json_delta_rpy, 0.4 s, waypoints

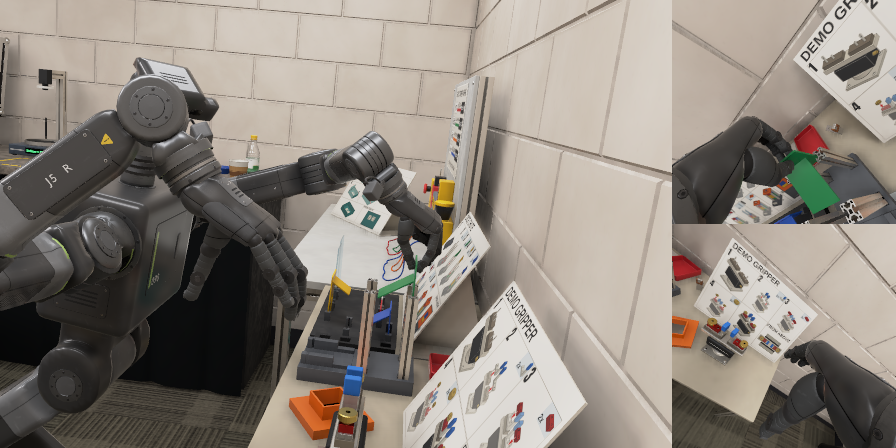R 361 -449 296, 0 0 -100, 100 0 0, 96, tips 15 -12 123, 21 106 124, 4 106 125, -13 107 122, -28 104 102. L 577 17 238, 3 22 -98, -100 2 -3, 0, tips 15 -39 124, 24 -53 125, 6 -53 125, -10 -43 55, -22 -41 51. Base. Camera 511 -1090 524, -8 98 -20, 99 10 10

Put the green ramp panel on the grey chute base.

{"right": {"position": {"x": 0.2, "y": 0.2, "z": -0.1}}, "left": {"position": {"x": -0.4, "y": 0.0, "z": -62.0}, "thumb": {"thumb_x": 1.8, "thumb_y": -11.2, "thumb_z": -4.0}, "index": {"index_x": -1.7, "index_y": 6.5, "index_z": -2.7}, "middle": {"middle_x": -0.5, "middle_y": 5.3, "middle_z": -2.5}, "ring": {"ring_x": -0.1, "ring_y": -0.3, "ring_z": -0.2}, "little": {"little_x": 0.4, "little_y": 0.0, "little_z": 0.0}}}
